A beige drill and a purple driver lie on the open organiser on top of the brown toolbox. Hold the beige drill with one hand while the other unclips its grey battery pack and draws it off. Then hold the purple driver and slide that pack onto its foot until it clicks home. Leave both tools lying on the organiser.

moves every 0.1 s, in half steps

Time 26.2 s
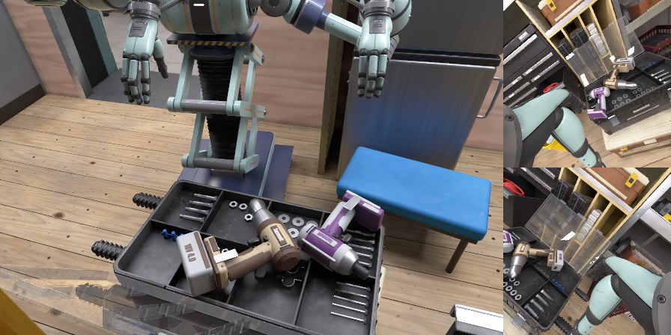C540 R440586431500600501479501402096t515488623i521606624m504606625r487607622e369542491 L560595442500600501521499598096t515512623i521394624m504394625r487393622e591604517

R500498502 L502500504
R500502498502502496500t500503501i500497501m500496500r500496500 L492504494500498500500t500497501i500503501m500504500r500504500
R500508490506506490500t500507502m500498500 L478512480500494502500t500493501i500507501m500507500r500507500
R496516482510512484500t500521504i500488503m500494501 L464520464498492502500t500490501i500510501m500510500r500510500
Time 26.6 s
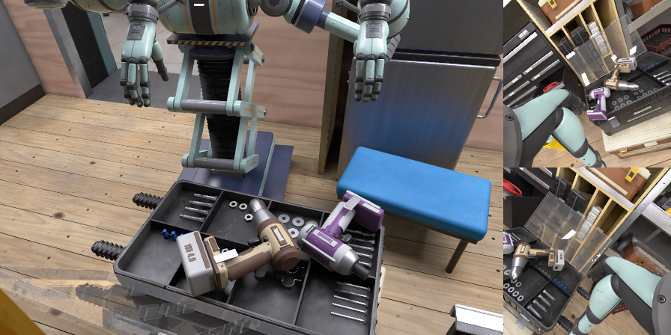C540 R440588429505600504476505403095t515493625i521603625m504604625r488603622e369543491 L557597438500600501518499598091t515507624i521400626m504399625r488399622e591603516

R496520474512516478500t500502500i500498500m500499500 L453528451498488502500t500490500i500510500m500510500r500510500
R496524472514516474500t500494499i500502500 L449534445500486502500t500490500i500509500m500511500r500510500e499464460
R496524470514516474500 L447536443498486502500t500494500i500504500m500510500r500505500e485478444
R496524470514518474500 L443536439498484502500t500486500i500508500m500504500r500505500e471498432
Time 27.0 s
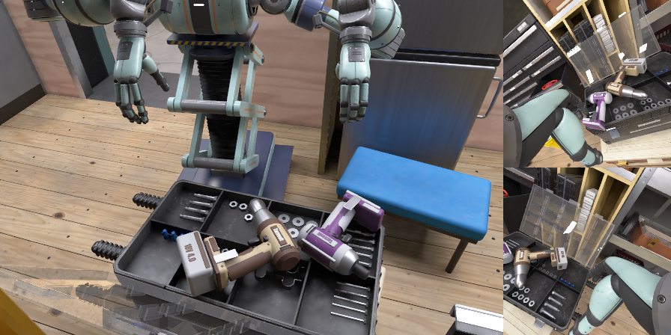C540 R439593423525596512466520408095t515492624i521602625m504603625r488603622e368550489 L545604425499600501507499600069t515495624i521410626m504413625r488409622e591597509

R498526470514518472500 L441536437498484502500t500497500i500501500r500502500e449524419
R496528468516518472500 L437536435496484502500t500499500i500503500m500502500r500504500
R496528468516520472500 L435536433496484502500
R496528468516520472500 L435536431498484502500
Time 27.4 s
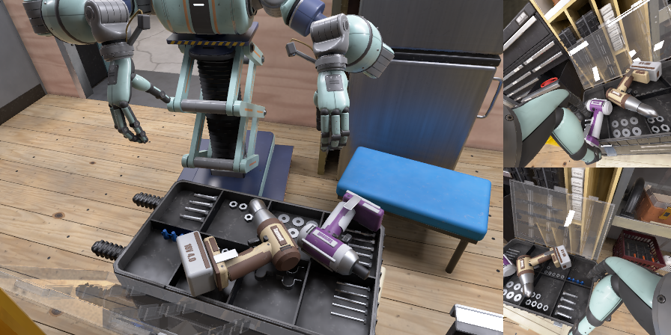C540 R440599416547586518460539417096t515491624i521602625m504603625r488603622e368558488 L531613410498600501495499600062t515492625i521414626m504414625r488414622e580602494

R496528470516518472500 L437536433498484504500
R496528470516518472500 L437536433496484502500
R496528470516520472500 L437538433496484502500
R498530470516520472500 L437538433498484502500
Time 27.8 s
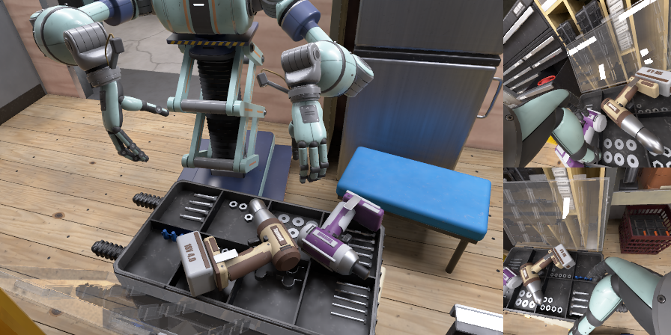C540 R439605408567572520459558429096t515491624i521602625m504603625r488603622e369566486 L517622394496600499483500598062t515492625i521414626m504415625r488414622e563609481

R498530472516520472500 L437538433498482502500
R498528472514520472500 L437536433498482502500
R498528472514520472500 L437536433498484502500
R498530474516518472500 L439538433496484502500
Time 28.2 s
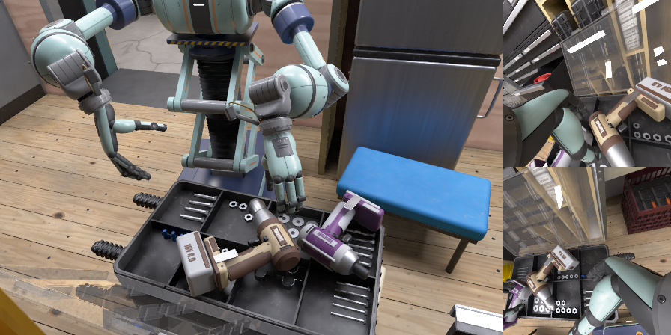C540 R439611401583553516464574443096t515491624i521602625m504603625r488603622e372574485 L503630379495600499470500595062t515492625i521414626m504415625r488414622e545610470

R498530476516518472500 L439538433496484502500
R498528476516518472500 L441536435498484504500
R500526478514518474500 L445534441498484504500
R500524482512516476500 L453530449498486502500
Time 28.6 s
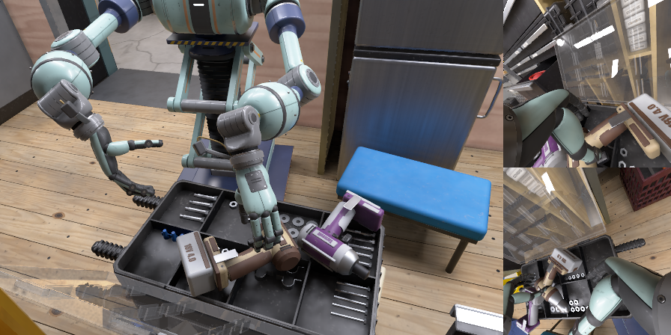C540 R439617394594533509474586457096t515491624i521602625m504603625r488603622e377581484 L490638364494600497459500591062t515492625i521414626m504415625r488414622e525606463

R500518488510514482500 L462524463498490502500
R500512496508510488500 L476516478498492502500
L492508494
hold
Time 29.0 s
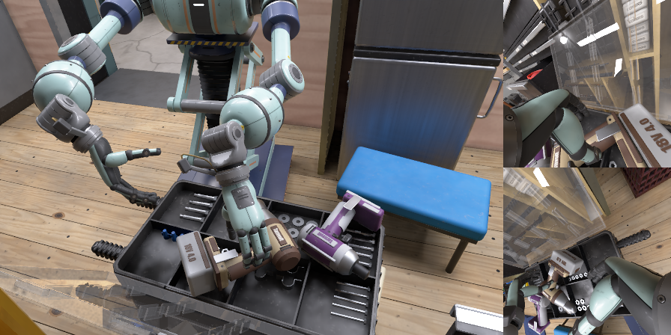C540 R439619392597525505478590462096t515491624i521602625m504603625r488603622e381584483 L486641359494600497455500589062t515492624i521414626m504415625r488414622e513600460

L502500506
hold
hold
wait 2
R500494510 L502496510
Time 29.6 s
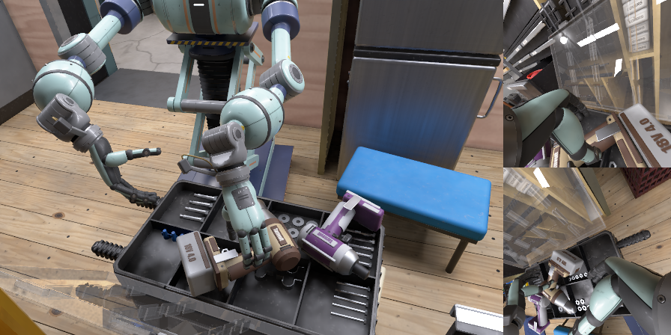C540 R439619392597526505478590462096t515491624i521602625m504603625r488603622e381584483 L486642359493600496455500589062t515492625i521414626m504415625r488414622e513600460

hold
hold
hold
L498510508502500500500
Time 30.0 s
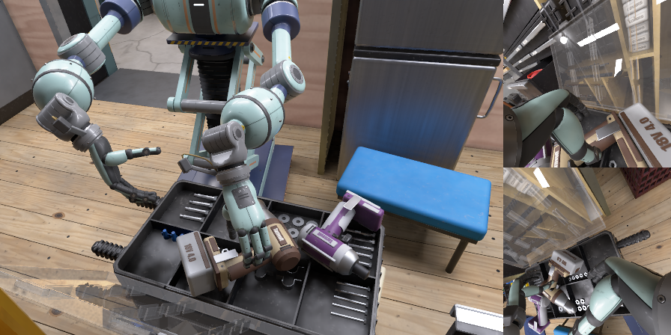C540 R439619392597526505478590462096t515491624i521602625m504603625r488603622e381584483 L486642360493600497455500589062t515492624i521414626m504415625r488414622e514601461

L494524508
L494536510502500500500
L496542510
L496542508
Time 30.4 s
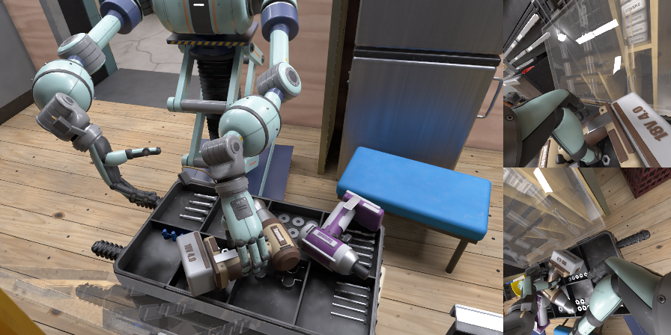C540 R439619392597526505478590462096t515491624i521602625m504603625r488603622e381584483 L484651360493600498455499589062t515492624i521414626m504415625r488414622e511602461

L498538508
L500530508500500500500
L500522508
L500510510
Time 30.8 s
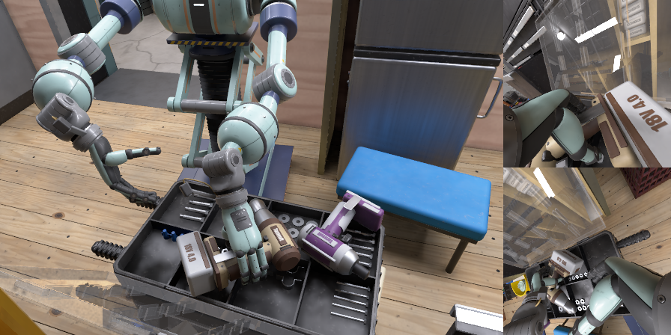C540 R439619392597526505478590462096t515491624i521602625m504603625r488603622e381584483 L483657360494600498455499589062t515492624i521414626m504415625r488414622e509603462

L502500510
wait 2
Lt500499500i500501500m500502500r500502500
Lt500496500i500504500m500505500r500505500
Lt500492500i500508500m500508500r500508500
